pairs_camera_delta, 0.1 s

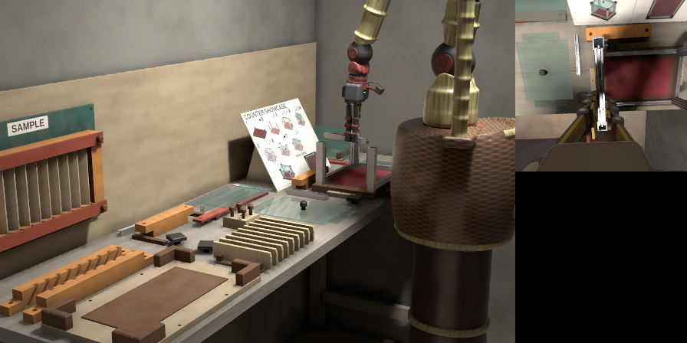R 320 -120 2469, -4 96 27, 51 -21 83, 13. Base. Camera 1556, -1 -97 -25

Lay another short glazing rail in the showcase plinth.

position x=+0 y=+3 z=+1 rotation rx=+0.0 ry=+0.0 rz=-0.1 grip=-13
